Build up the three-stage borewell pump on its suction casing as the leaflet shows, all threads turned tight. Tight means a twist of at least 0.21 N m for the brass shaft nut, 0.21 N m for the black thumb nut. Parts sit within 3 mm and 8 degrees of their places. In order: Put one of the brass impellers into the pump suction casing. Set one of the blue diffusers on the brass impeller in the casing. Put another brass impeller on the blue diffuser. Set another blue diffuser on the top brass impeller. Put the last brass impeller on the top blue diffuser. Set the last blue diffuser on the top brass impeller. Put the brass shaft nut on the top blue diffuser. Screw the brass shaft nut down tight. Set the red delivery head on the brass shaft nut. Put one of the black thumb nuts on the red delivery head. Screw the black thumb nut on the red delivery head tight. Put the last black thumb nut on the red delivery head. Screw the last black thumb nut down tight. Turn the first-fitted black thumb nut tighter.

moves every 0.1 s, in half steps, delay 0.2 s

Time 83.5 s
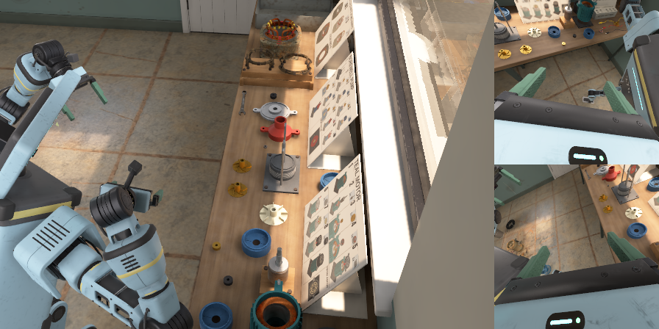C543 R429738484505558581598511486110e452771407 L378743572557561445432497427110e296768612

hold
R500494500 L500494500
R499480497e501482503 L498478499e503482497
R497462497501500498500e503466503 L499460497501500498500e502464494
R498450499e500454500 L499448497e503452493
R498446499e499448497 L498446499e503450493
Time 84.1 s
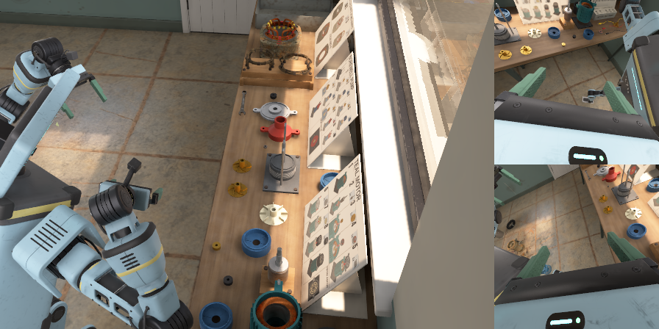C543 R429735484505558581598511486110e452770407 L377739572557561445432497427110e297766612

R500452500e497454497 L500454500e501454492
R500458500e499460497 L500462500e499458493
R501468503e500468500 L502468501e497464492
R503482503e502484505 L503484503499500502500e494476493
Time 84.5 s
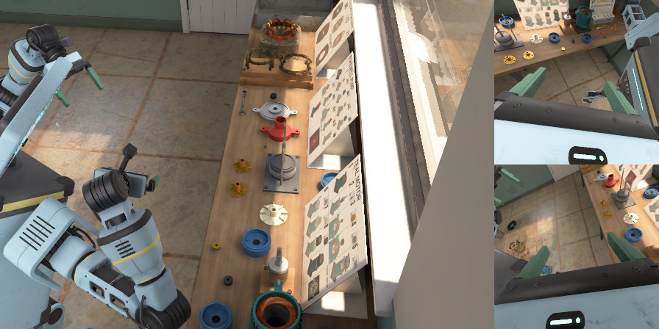C543 R428724484506558582598510486110e452758407 L377729571557561445432498427110e297756610

R503498503499500502500 L503498503
L501506503
hold
hold
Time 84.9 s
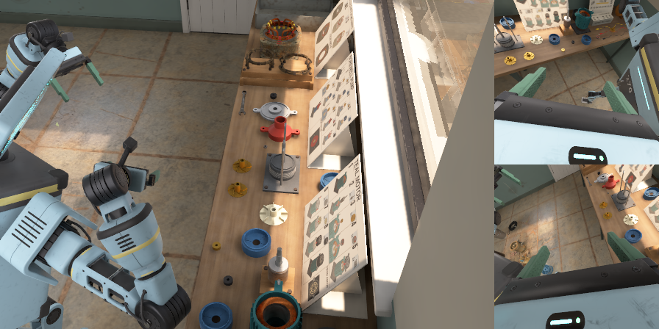C543 R429721484505558581598511486110e452754408 L378726572557561445432497427110e296750609

hold
B502500498
B509501492
B519503484
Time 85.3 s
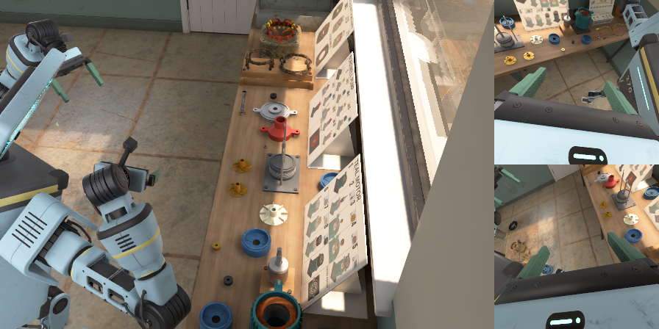C543 R429721484505558581598511486110e452754408 L378726572557561445432497427110e296751609

B529505476
B539506468
B547507461
B554507456
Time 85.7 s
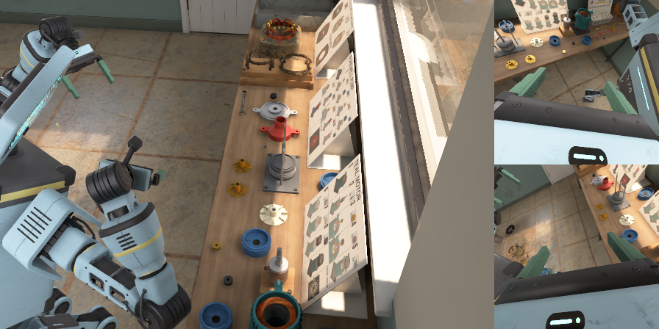C543 R433721486510558581597511480110e453754409 L387726577554561442428497431110e305751616

B559507451
B564507447
B566508444
B568508443
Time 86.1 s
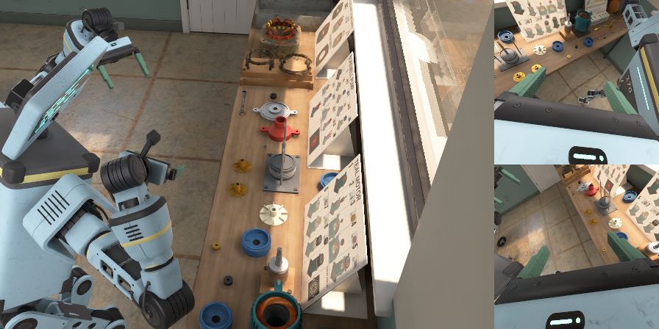C543 R446721492521558579594511467110e454754412 L413726588545561435419497441110e335751637

B567508444
B566508446
B562508448
B557507452
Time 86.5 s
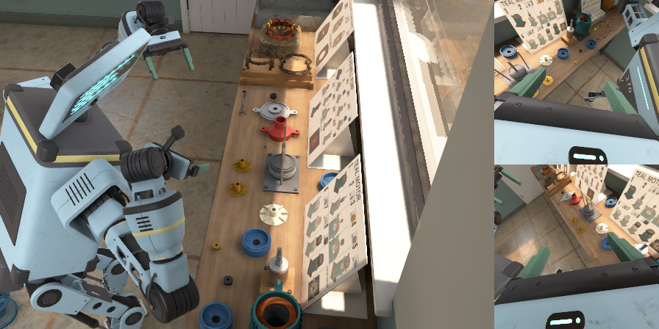C543 R462721496534558574587511451110e457754416 L446726596533561428410497456110e377751657

B551506457
B544506463
B535505470
B526504478
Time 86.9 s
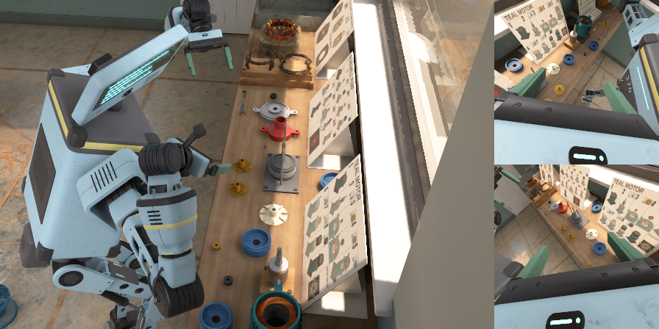C543 R476721497544558569579511440110e459754418 L474726598523561424405497469110e416751669

B516503487
B507501495
hold
hold
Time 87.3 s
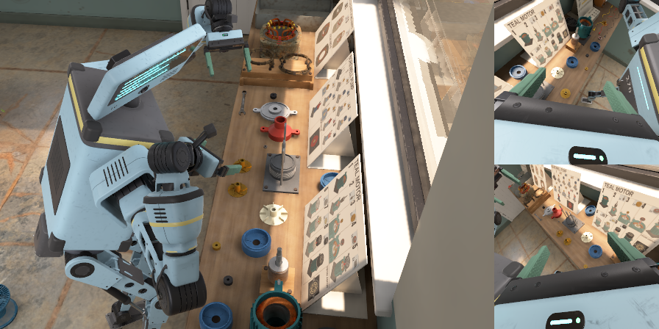C543 R482721497548558566575511435110e461754419 L486726598518561423403497475110e436751673

hold
hold
hold
hold
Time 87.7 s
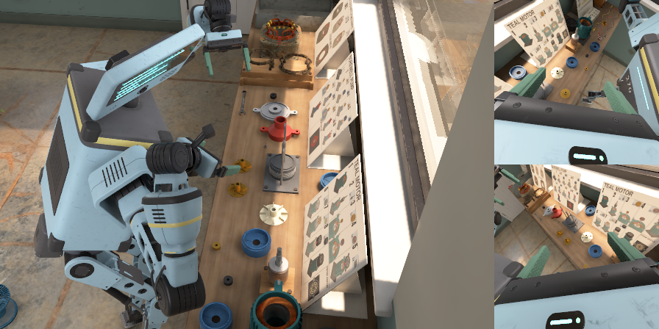C543 R482721496548558566575511435110e461754419 L485726598519561423403497474110e436751673

hold
L503522514505488509500
L505546530512472518500
L505568547518458525500
L503580557520448530500
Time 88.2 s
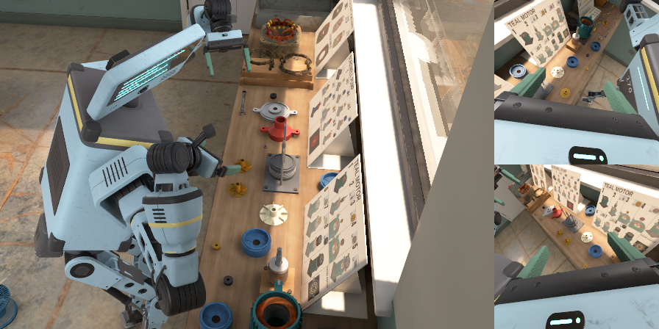C543 R482721496548558566575511435110e461754419 L486727599520563425404495471110e435751674

L500586565520444530500
L496584569518442529500
L490582572519440527500
L484580571518440525500
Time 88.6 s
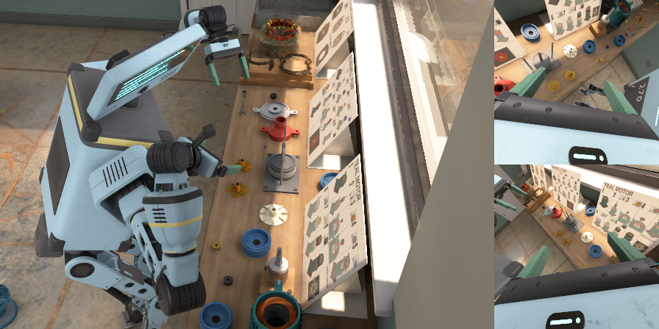C543 R482721496548558566575511435110e461754419 L486744611530577443423484438110e426752681

L479576573518438520500
L474574576517436518500
L467570575516436515500
L464568574514436512500
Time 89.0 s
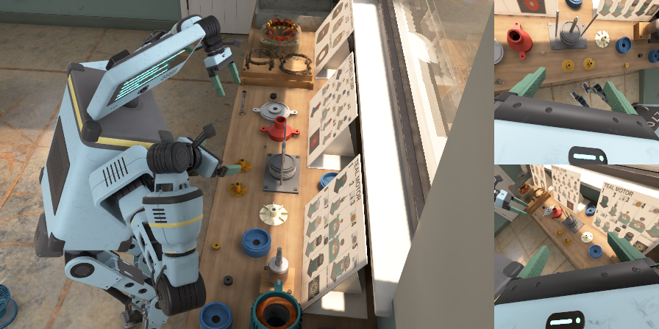C543 R482721496548558566575511435110e461754419 L483761626535589469463483409110e415753687

L457562573515436510500
L452558569515436506500
L457546558514446503500
L466532542510460502500
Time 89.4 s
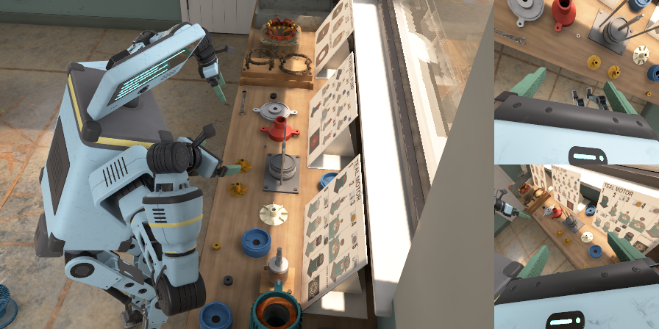C543 R482721496548558566575511435110e461754419 L475776643534594497511493401110e404756692

L480518522506478500500
hold
L500500500500500500500
hold
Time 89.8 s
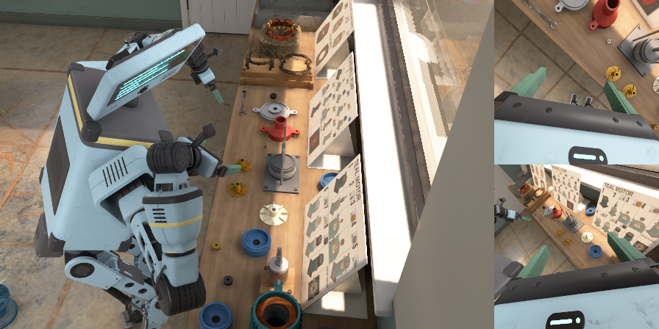C543 R482721496548558566575511435110e461754419 L468784652532594514541500409110e396757693

hold
hold
R504500500
R506498500499502502500
R511496500497504501500
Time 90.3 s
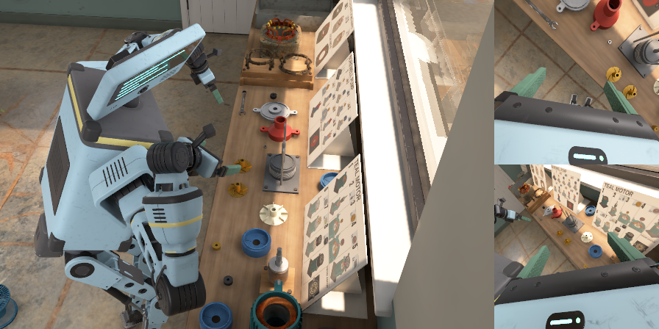C543 R482721496548558566575511435110e461754419 L468784652532594514541500409110e396757693

R513496499497506501500
R518496499497506501500
R522496498497508501500
R525496497497508503500
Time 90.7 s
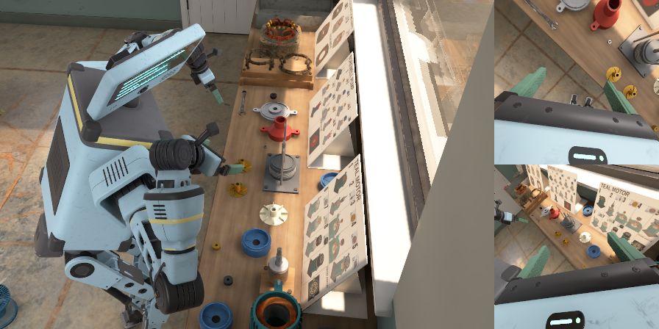C543 R484720496549559563573511433110e460752419 L468784652532594514541500409110e396757693

R528494494497510503500
R532494491495512502500
R535496488495516502500
R538496487495518502500
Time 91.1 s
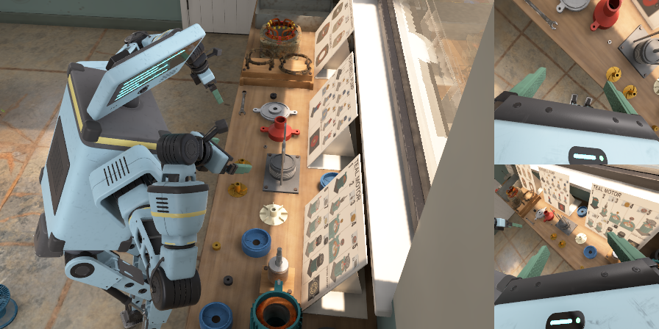C543 R490719495552562558568511428110e458748418 L468784652532594514541500409110e396757693

R542496482495518502500
R547498476495520502500e481474494
R548500468493524501500e473470493
R556500454493530501500e464466492
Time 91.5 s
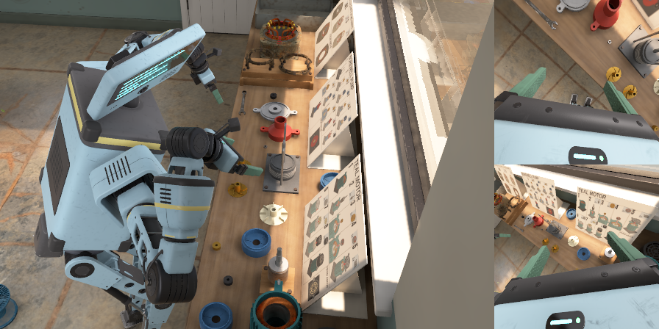C543 R499718492558566549558509419110e457743418 L468784652532594514541500409110e396757693

R555502445492530503500e466470493
R550504441492530503500e466474493
R549506432493532501500e464476494
R546506419493536501500e459476494
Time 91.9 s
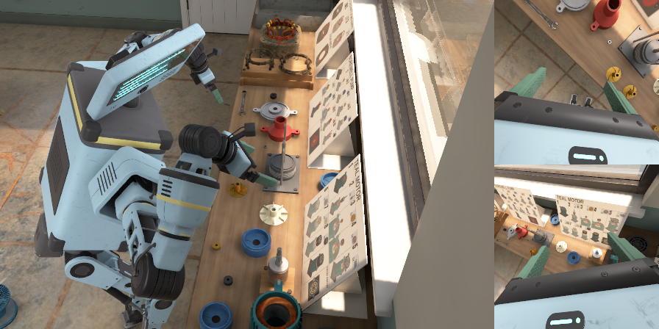C543 R509718483564569533541506409110e451736417 L468784652532594514541500409110e396757693

R540510408492538503500e457480493
R533512397492538503500e455482495
R525516385493540501500e450486495
R517520373493542501500e446490495
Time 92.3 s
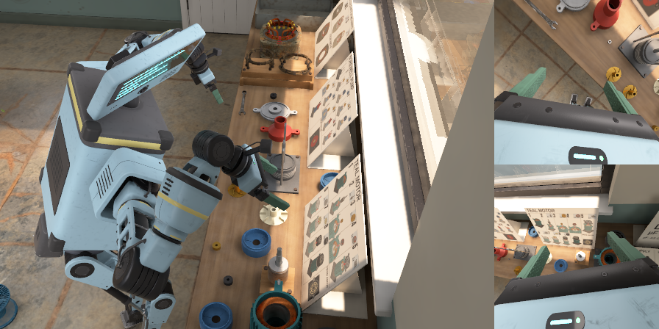C543 R519720464569572512515502401110e442731415 L468784652532594514541500409110e396757693

R506522364494542504500
R493528357494544504500
R480534352494544504500e441500497
R467540348495544507500e445508497
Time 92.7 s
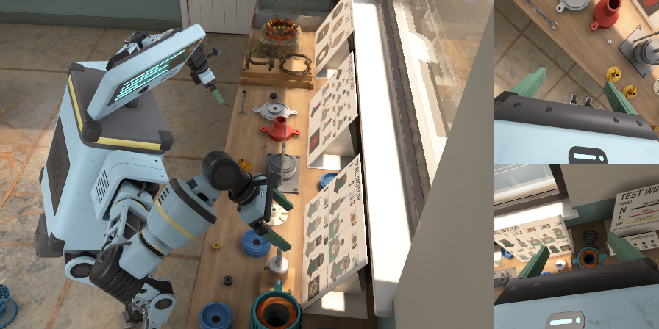C543 R522725436567573488485498401110e431729414 L468784652532594514541500409110e396757693

R454546347497544507500e444512499
R444552352498544506500e446518500
R437558358500542504500e452524500
R433566363504540506500e457530500
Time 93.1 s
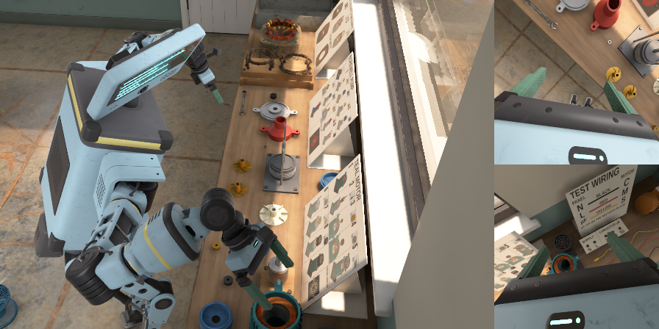C543 R514735404556576466454494411110e419731414 L468784652532594514541500409110e396757693

R434576371507540505500e466538499
R437582384508538501500e470544499
R441590396509534499500e477548499
R446594409509532499500e486552498 Le497494501
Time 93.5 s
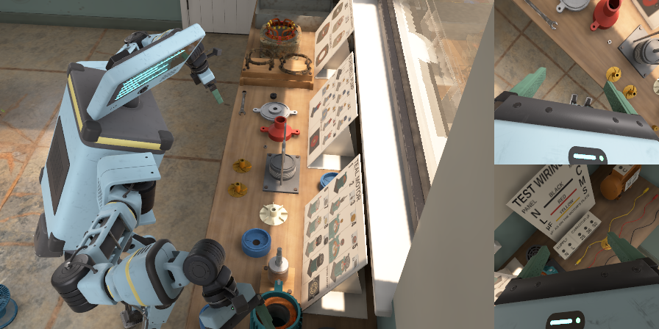C543 R500750375541579455430496429110e409738414 L468784652532594514541500409110e396757693

R454598421511530500500e494554498
R461598432511526500500e501552498
R467598443510522502500e504548500
R472596452508522501500e508550501
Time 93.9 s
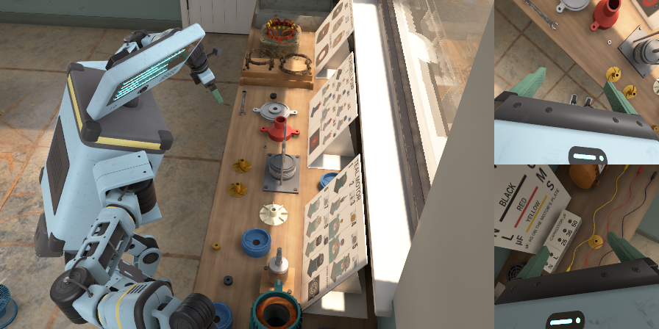C543 R489772356531583453416501447110e406749413 L468784652532594514541500409110e396756694

R476592462508520501500e510548502
R478588469507516503500e510544502
R480582475505514504500e512536503
R484574481505512504500e511536505
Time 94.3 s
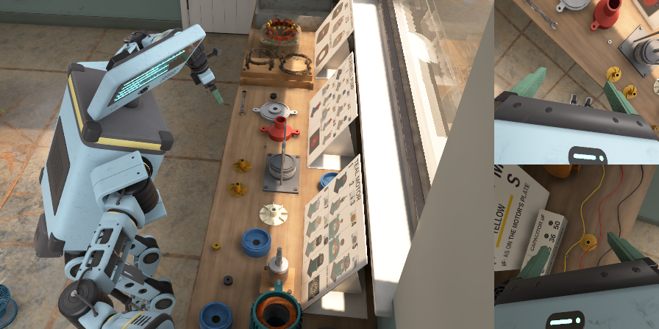C543 R483793347523587455408504460110e407760413 L468784652532594514541500409110e396757694

R486566486505510504500e509530506
R489560491503510503500e509526504
R491552494503508503500e507522505
R491544494503506503500e507516503
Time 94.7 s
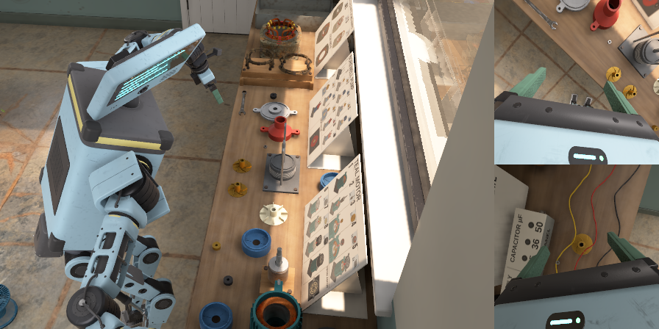C543 R480809343516589457405502468110e410767414 L468784652532594514541500409110e396756694

R495534496501504503500e507516503
R496526498501504503500e505514504
R498518499
R498510499
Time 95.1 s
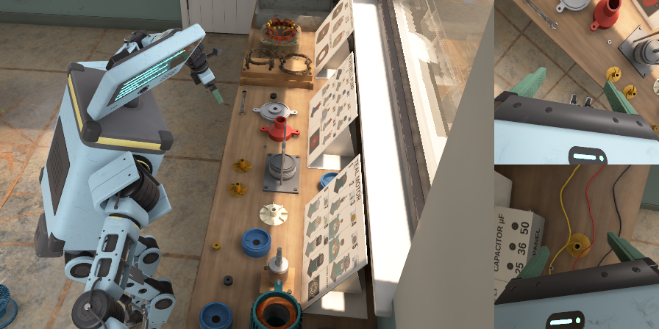C543 R479818342513590457404500472110e412771415 L468784652532594514541500409110e396756694

hold
hold
hold
R503512503500500500460
R505526509500502500460
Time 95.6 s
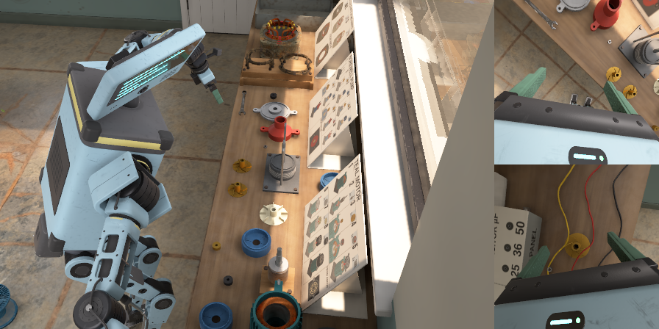C543 R478819342512590458404500473110e412773415 L468784652532594514541500409110e396756694

R507538509500502500460
R507542509
R504542506e504520506
R501540503
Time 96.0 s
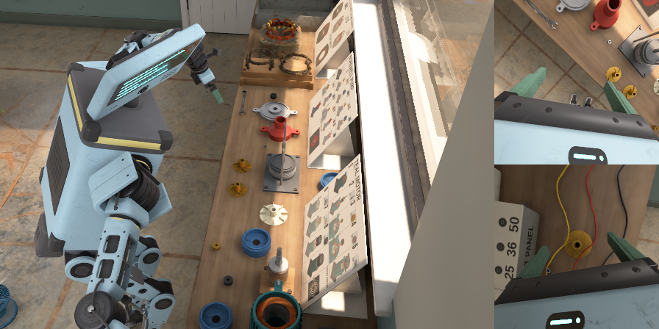C543 R479826344511590458403500474110e413774415 L468784652532594514541500409110e396756694

R500536500500500500460
R500528500500500500466
R500516500
hold
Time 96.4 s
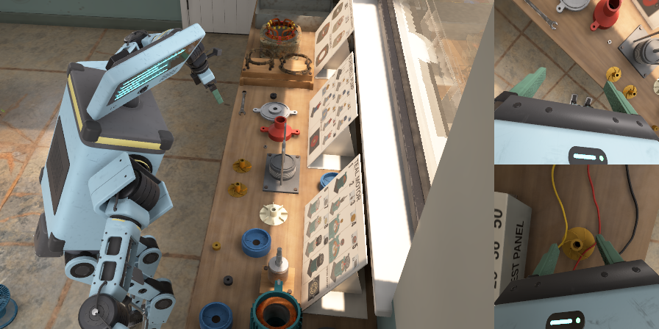C543 R480834344511590457403500474063e414777416 L468784652532594514541500409110e396756694

hold
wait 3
R500500500500500500460
R500500500500500500460
R500500500500500500460
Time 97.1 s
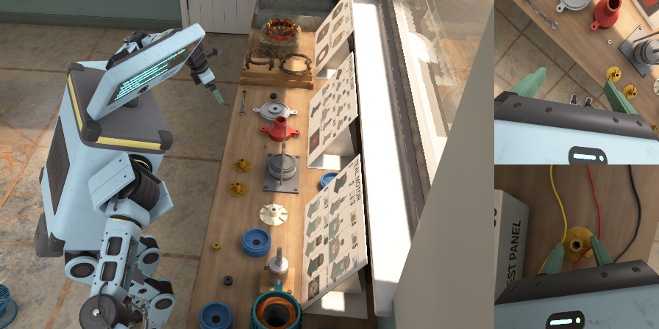C543 R480835344511590458403500474050e414778416 L468784652532594514541500409110e396756694

R500500500500500500471
hold
hold
R500488500500498500500
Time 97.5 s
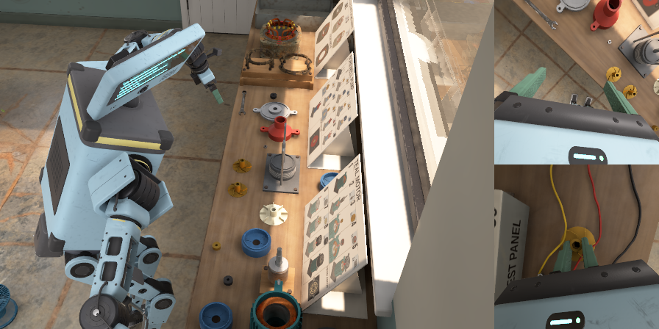C543 R480835344511590458403500474020e414778416 L468784652532594514541500409110e396756694

R500470500500496500500
R500442504500494500500e488486497
R503414510500490500500e482478497
R508404529500488500500e478474495
R512412555500486500500e470476499
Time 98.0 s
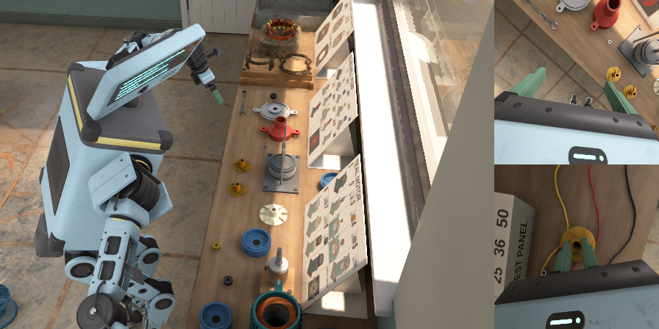C543 R480829344512590458404500471020e413776416 L468784652532594514541500409110e396756694

R517426576500486500500e471484501
R520440590500488500500e477494504
R522450595502488501500e483500504
R523452598502488501500
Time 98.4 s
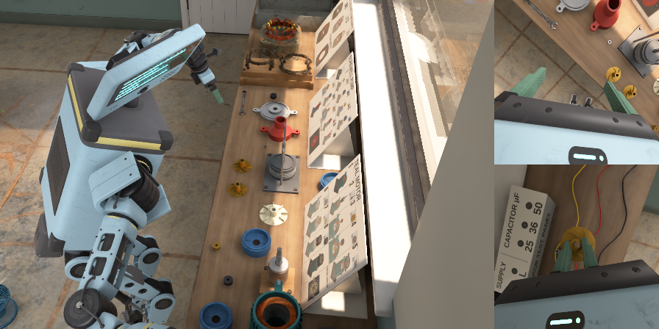C543 R482810355517590459408500462020e406771415 L468784652532594514541500409110e396756694

R522452600503488499500
R521450602501488498500e498494499
R519452601502488501500e508496497
R522454600502486501500e516490493
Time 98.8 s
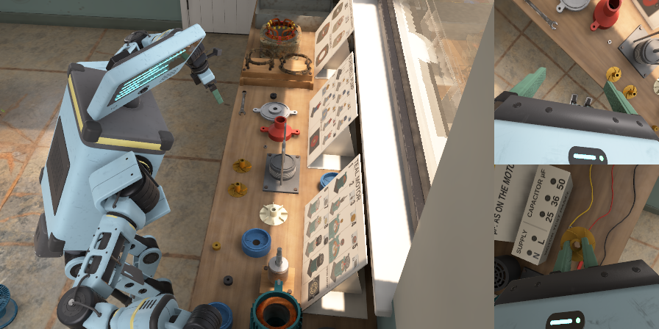C543 R486798375520590461411500454020e403770416 L468784652532594514541500409110e396756694

R524456600502486501500e515468489
R523458602502488501500e516450487 Le500500500
R522462606502488501500e521436487
R521468608502488501500e529440488
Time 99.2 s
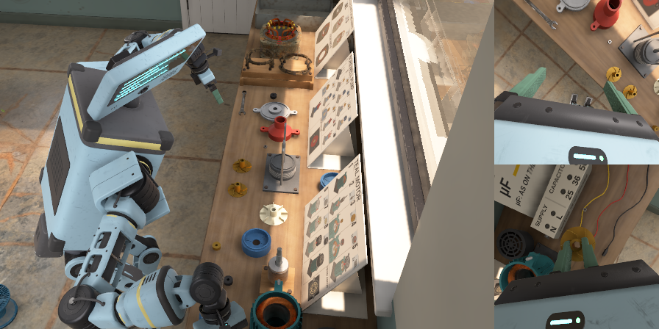C543 R491788397524590463416500445020e405766415 L468784652531594514541500409110e396756694

R523472609503486499500e534444490
R525476609503486499500e549448492
R525480609502488501500e561454493
R524482611502488501500e571458494
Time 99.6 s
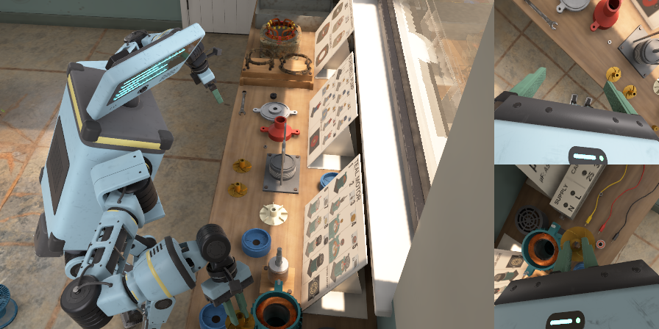C543 R495780419528590465422500438020e411754412 L468784652532594514541500409110e396756694

R521488612502486501500e584474500
R522492610502486501500e600492504
R522496610502488501500e616506513
R522498610500488500500
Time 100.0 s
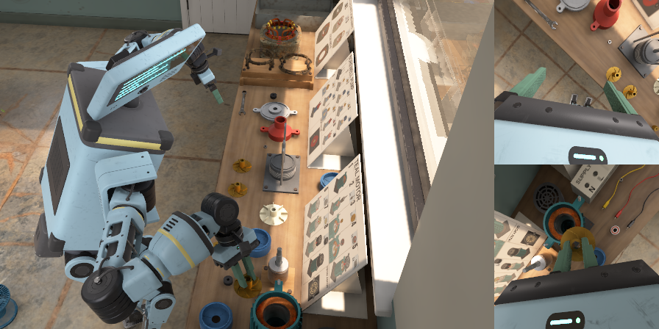C543 R500776443531590468428500430020e426745411 L468784652532594514541500409110e396756694

R522500610500488500500
R522500610503488499500
R519502601502488501500e614510553
R517502585502490501500e590496550 Le498494499
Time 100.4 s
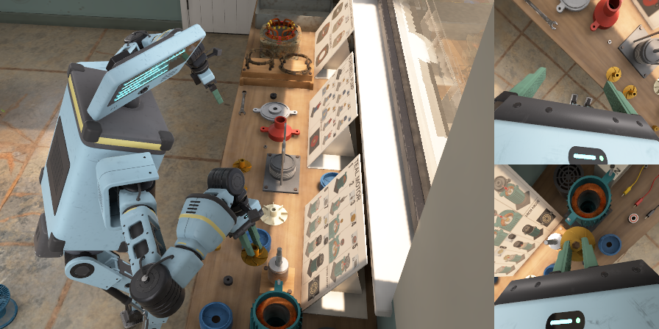C543 R505775466533590471435500424020e453747416 L468784652532594514541500409110e396757694

R516500573500492500500e572482546
R514498577500490500500e571480553
R516498593502488501500e576474568
R520502605502488501500e578464579
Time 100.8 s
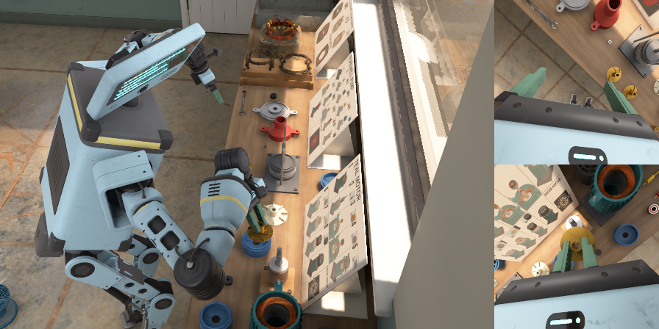C543 R509775486535590474441500419020e474747427 L468784652531594514541500409110e396756694

R522498610501488498500e569448586 L501498503e501498498
R520500610500488500500e556440590 Le501500498
R520500610502488501500e546438590
R520500610502486501500e540450594
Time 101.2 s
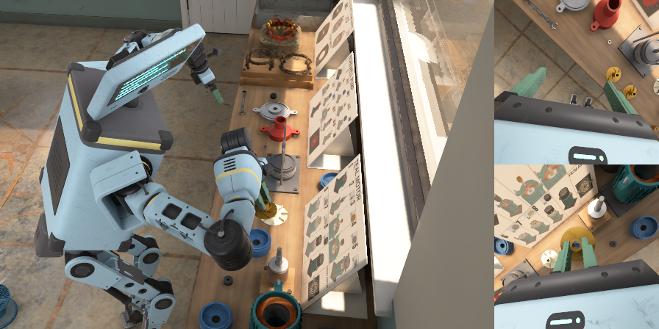C543 R513775507538590477448500415020e490739444 L468784652531594514541500409110e396756694

R522498610501486498500e538470598
R522500610501486498500e534486596
R522500610502486501500e528494596
R520500610502488501500e521494597
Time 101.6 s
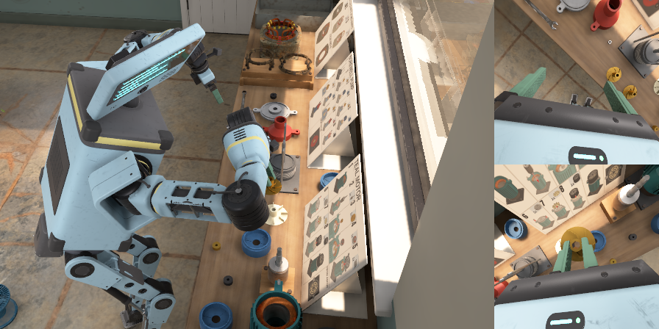C543 R518775531540590480456500410020e499728465 L468784652532594514541500409110e396756694

R520498610503488499500
R522500610503486499500
R522502610500486500500
R522500610500486500500
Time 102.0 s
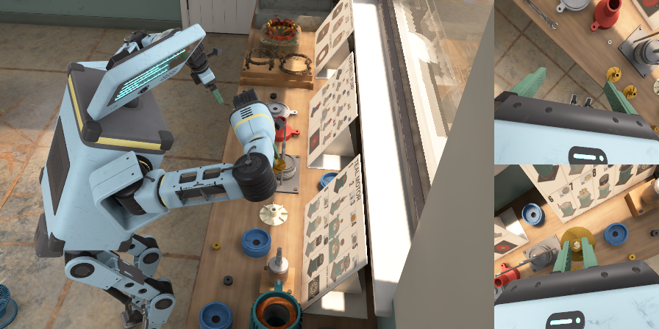C543 R522775555541590484464500407020e504727487 L468784652532594514541500409110e396756694

R522500610503486499500
R523500609503486499500
R523502609503486499500
R520520599503486499500
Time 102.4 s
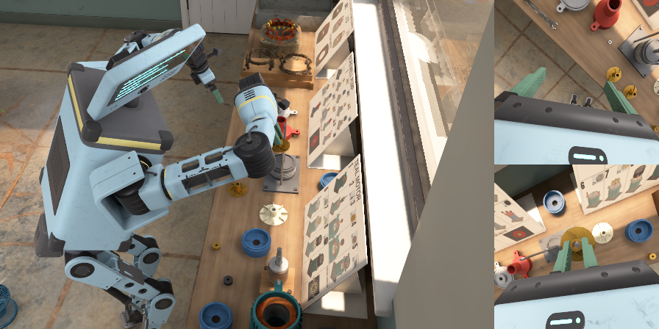C543 R527775579542590488474500404020e504728508 L468784652531594514541500409110e396756694

R515554575502486501500
R511570543500486500500
R504564517500490500500
R501542503502494501500e505516493
